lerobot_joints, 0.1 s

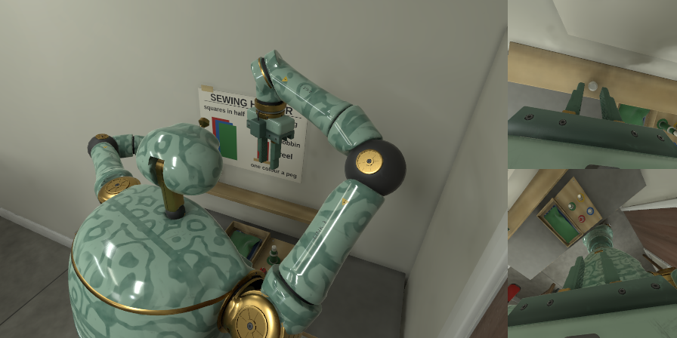R joints 146 14 -87 89 -88 130 -137, 315 -18 1354, 0 0 -100, -13 -99 0, 30. L joints 104 79 -106 111 96 -83 77, 470 442 1003, 32 11 -94, 31 -95 -1, 30. Torso joints 358. Base. Camera -196 -446 1749, 62 58 -53, 68 -73 1
{"right_j1.pos": 145.6, "right_j2.pos": 13.9, "right_j3.pos": -87.5, "right_j4.pos": 88.6, "right_j5.pos": -87.9, "right_j6.pos": 129.7, "right_j7.pos": -137.3, "right_grip.pos": 27, "left_j1.pos": 103.9, "left_j2.pos": 78.9, "left_j3.pos": -106.1, "left_j4.pos": 110.6, "left_j5.pos": 96.0, "left_j6.pos": -82.7, "left_j7.pos": 77.1, "left_grip.pos": 27, "t1.pos": 358.0, "forward.pos": 0.0, "left.pos": 0.0, "turn_left.pos": 0.0}

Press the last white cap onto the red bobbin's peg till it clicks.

{"right_j1.pos": 145.6, "right_j2.pos": 13.9, "right_j3.pos": -87.5, "right_j4.pos": 88.6, "right_j5.pos": -87.9, "right_j6.pos": 129.7, "right_j7.pos": -137.3, "right_grip.pos": 27, "left_j1.pos": 102.9, "left_j2.pos": 78.5, "left_j3.pos": -106.3, "left_j4.pos": 110.0, "left_j5.pos": 95.0, "left_j6.pos": -81.3, "left_j7.pos": 76.8, "left_grip.pos": 27, "t1.pos": 358.0, "forward.pos": 0.0, "left.pos": 0.0, "turn_left.pos": 0.0}
